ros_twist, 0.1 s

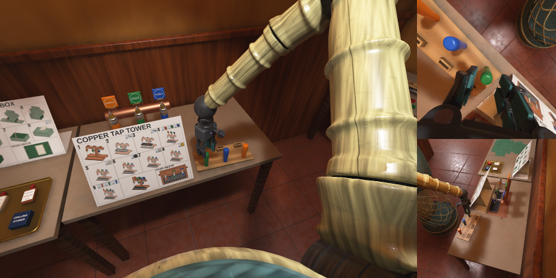R 667 -258 846, 0 0 -100, -38 93 0, 46. Base. Camera 125 -34 1475, 66 -29 -69, -40 -92 0

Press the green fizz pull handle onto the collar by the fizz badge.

twist: {linear: {x: 0.001, y: -0.001, z: -0.081}, angular: {x: 0.00, y: 0.00, z: 0.00}}
gripper: {position: 0.046}
cmd_vel: {linear: {x: 0.000, y: 0.000}, angular: {z: 0.00}}
